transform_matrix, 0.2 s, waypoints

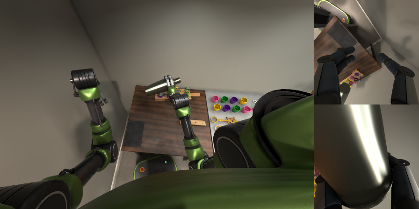R 596 -222 289, 100 0 0, 0 1 100, 57, tips 0 -51 146, 12 23 145, -12 24 146. L 537 199 322, 0 0 -100, 90 43 0, 56, tips 0 37 146, 12 -35 146, -12 -35 146. Base. Head -15 60. Camera 98 -18 884, 48 -13 -87, -27 -96 0
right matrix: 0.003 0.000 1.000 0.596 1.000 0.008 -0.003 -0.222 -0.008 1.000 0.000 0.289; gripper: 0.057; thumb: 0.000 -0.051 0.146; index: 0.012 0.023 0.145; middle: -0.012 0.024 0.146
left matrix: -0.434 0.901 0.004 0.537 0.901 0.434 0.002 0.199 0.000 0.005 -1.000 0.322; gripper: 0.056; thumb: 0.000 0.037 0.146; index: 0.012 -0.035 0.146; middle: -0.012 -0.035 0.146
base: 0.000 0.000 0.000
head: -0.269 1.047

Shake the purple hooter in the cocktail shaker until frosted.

right matrix: -0.033 0.020 0.999 0.582 0.996 0.083 0.031 -0.197 -0.083 0.996 -0.023 0.286; gripper: 0.043; thumb: 0.000 -0.027 0.146; index: 0.012 0.000 0.137; middle: -0.012 0.002 0.138
left matrix: -0.434 0.901 0.005 0.536 0.901 0.434 0.001 0.199 -0.001 0.005 -1.000 0.322; thumb: 0.000 0.038 0.146; index: 0.012 -0.037 0.147; middle: -0.012 -0.037 0.147
base: 0.000 0.000 -0.001
